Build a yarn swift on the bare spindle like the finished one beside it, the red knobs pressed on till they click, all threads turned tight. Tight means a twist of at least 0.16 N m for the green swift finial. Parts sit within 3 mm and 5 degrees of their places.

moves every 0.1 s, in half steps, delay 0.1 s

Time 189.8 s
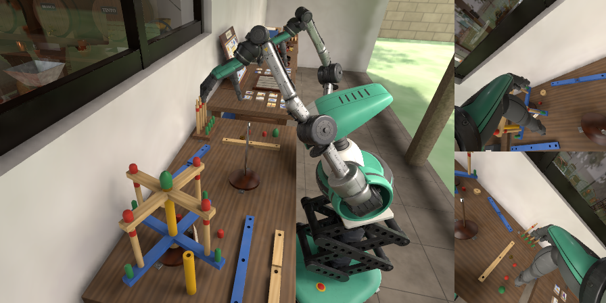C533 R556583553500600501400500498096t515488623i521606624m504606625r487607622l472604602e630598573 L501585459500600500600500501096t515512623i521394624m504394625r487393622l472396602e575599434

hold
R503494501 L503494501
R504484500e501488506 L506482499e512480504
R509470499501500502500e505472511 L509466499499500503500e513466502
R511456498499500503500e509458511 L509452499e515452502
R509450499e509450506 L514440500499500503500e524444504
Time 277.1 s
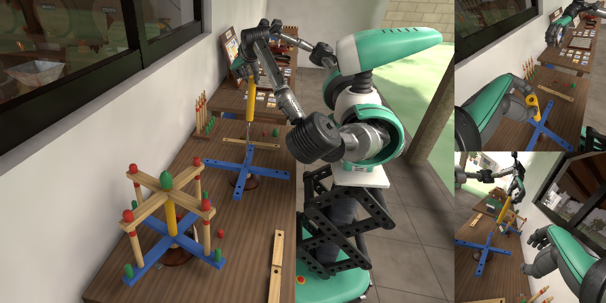C533 R532584566487588454453454425046t515516624i521577625m504577625r488578622l472579609e624583602 L527578483536589528561500421020t515471624i524438625m506435625r489457556l478458551e554577384

Lt501490497i499505498
Lm500505498
L499502498t501489497i499505499m500506498
L497506495t501486496i498507498m500507497
L497506492t502484495i498508498m500508497
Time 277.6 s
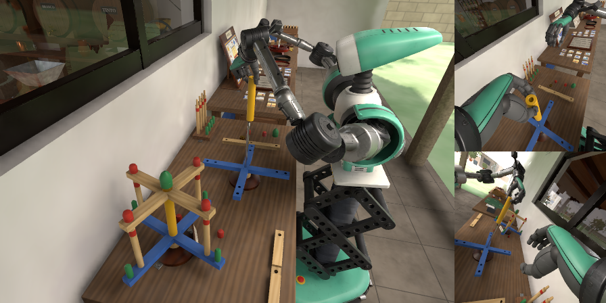C533 R532584566487588454453454425046t515516624i521577625m504577625r488578622l472579609e624583602 L527578483536589528561500421020t515471624i524437625m506435625r489457556l478458551e555578383

hold
hold
Lt501485496
hold
L499500503
L497502507
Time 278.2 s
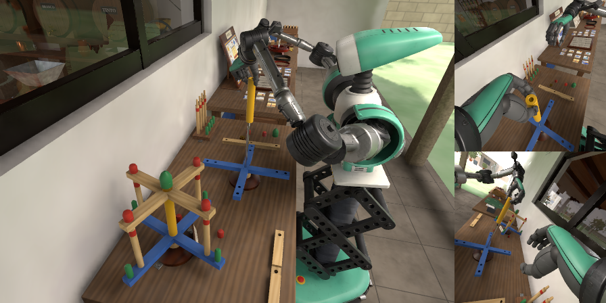C533 R532584566487588454453454425046t515516624i521577625m504577625r488578622l472579609e624583602 L526579483536589528561500421019t516471624i523438625m506436625r489457556l478458551e555578383

L497502507t501487496i499507498m500507498
Lm500506498
Lt501488497i499506498
hold
Lt500489497
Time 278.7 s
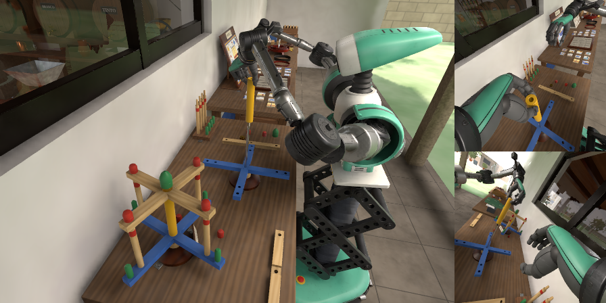C533 R532584566487588454453454425046t515516624i521577625m504577625r488578622l472579609e624583602 L526579484536589528561500421020t516471624i524438625m506436625r489457556l478458551e554578384

hold
L500498500t501488497
L498498497
L497496495
hold
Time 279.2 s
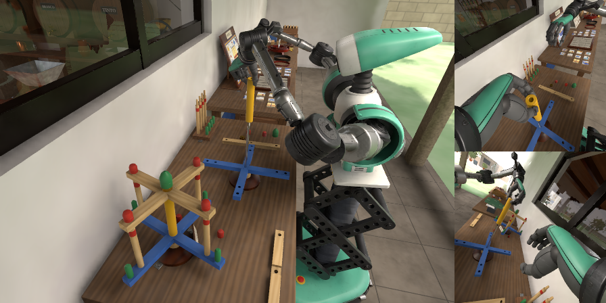C533 R532584566487588454453454425046t515516624i521577625m504577625r488578622l472579609e624583602 L526579483536589528561500421020t515471624i524438625m506436625r489457556l478458551e554578383

hold
hold
L502498499
L502498496
L502502496
L501508497
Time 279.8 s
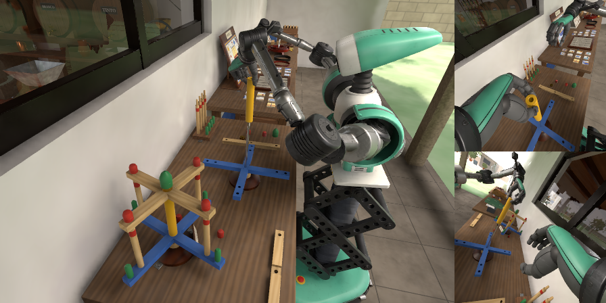C533 R532584566487588454453454425046t515516624i521577625m504577625r488578622l472579609e624583602 L526579482536589528561500421020t515471624i524438625m506436625r489457556l478458551e554578383

L500510500
L500510500
L500512500
L500510500
hold
